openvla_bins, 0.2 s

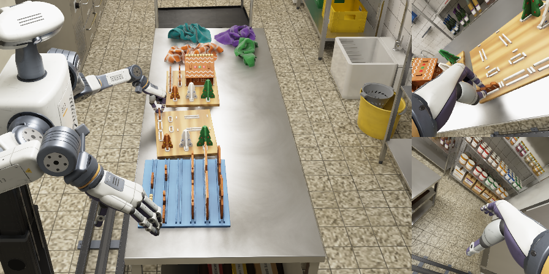R -160 174 1049, -1 81 59, 100 0 1, 96, tips 15 -12 123, 21 106 124, 4 106 125, -13 107 122, -28 104 102. L -214 -124 2361, 3 81 58, -98 13 -14, 0, tips 16 -36 124, 17 -55 126, 6 -45 63, -10 -43 56, -22 -41 51. Base. Camera 2189, 1 -81 -59

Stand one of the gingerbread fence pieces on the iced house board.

128 128 128 128 128 128 255 128 128 128 128 128 128 128 128 128 128 128 128 128 128 128 128 128 128 128 128 128 0 127 134 129 128 121 130 128 128 128 128 128 128 128 128 128 128 128 128
